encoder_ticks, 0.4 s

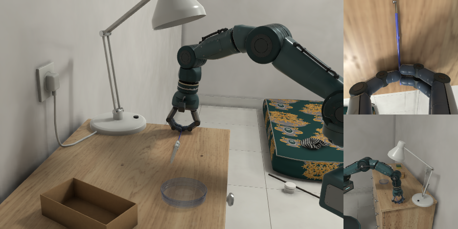R joints -22 5 52 62 3 60 -31, 620 191 1, 8 7 -99, 69 71 11, 0, tips 0 -7 107, 10 5 109, -10 5 109. Torso joints 472. Camera -256 875 450, 76 -56 -34, -59 -81 2
1802,2105,2637,2756,2083,2733,1700,0,0,-7,107,10,5,109,-10,5,109,472

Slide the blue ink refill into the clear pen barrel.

1791,2105,2614,2799,2085,2708,1709,0,0,-1,103,10,0,105,-10,0,105,472
